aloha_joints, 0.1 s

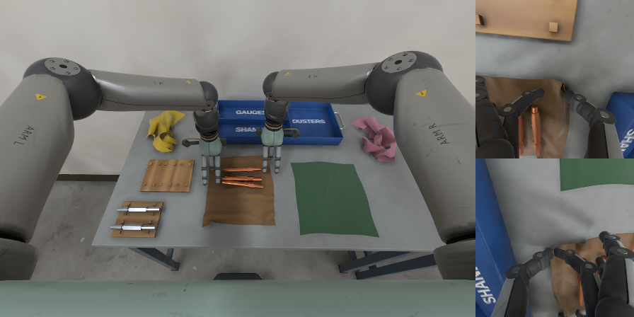R joints 93 10 -126 65 -61 22 -32, 605 -122 30, -9 0 -100, -100 0 9, 0, tips 0 -10 145, 23 77 145, 0 5 145, -23 77 145. L joints 91 13 -119 76 -62 8 -26, 578 93 22, -1 0 -100, 100 0 -1, 31, tips 0 25 145, 23 -103 129, 0 -24 146, -23 -100 132. Torso joints 816. Base. Head 0 54. Camera 130 0 673, 58 0 -82, 0 -100 0
[1.589, 0.235, -2.083, 1.325, -1.081, 0.142, -0.454, 0.24, 0.000, 0.025, 0.145, 0.023, -0.103, 0.129, 0.000, -0.024, 0.146, -0.023, -0.100, 0.132, 1.624, 0.173, -2.205, 1.128, -1.064, 0.376, -0.562, 0.00, 0.000, -0.010, 0.145, 0.023, 0.077, 0.145, 0.000, 0.005, 0.145, -0.023, 0.077, 0.145, 0.816, 0.000, 0.000, 0.000, -0.001, 0.949]

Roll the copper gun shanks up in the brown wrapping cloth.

[1.584, 0.233, -2.085, 1.321, -1.078, 0.140, -0.455, 0.25, 0.000, 0.025, 0.145, 0.023, -0.102, 0.129, 0.000, -0.024, 0.146, -0.023, -0.102, 0.129, 1.624, 0.173, -2.205, 1.128, -1.064, 0.376, -0.562, 0.00, 0.000, 0.004, 0.138, 0.023, 0.078, 0.145, 0.000, -0.015, 0.135, -0.023, 0.077, 0.145, 0.816, 0.000, 0.000, 0.000, -0.003, 0.949]
